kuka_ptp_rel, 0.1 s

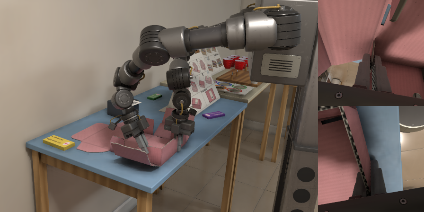R joints 72 -15 -118 81 -65 -14 113, 370 71 18, 1 0 -100, -97 26 -1, 3. L joints 81 3 -135 59 -69 36 -49, 469 197 49, -50 13 -86, -25 -97 0, 6. Torso joints 841. Base. Camera 203 1336 629, 18 -93 -33, -98 -21 5

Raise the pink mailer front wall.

R: PTP_REL {A1 0.00, A2 0.03, A3 0.01, A4 0.08, A5 0.00, A6 -0.05, A7 0.05}
R: GRIP(3.8)
L: GRIP(14.2)
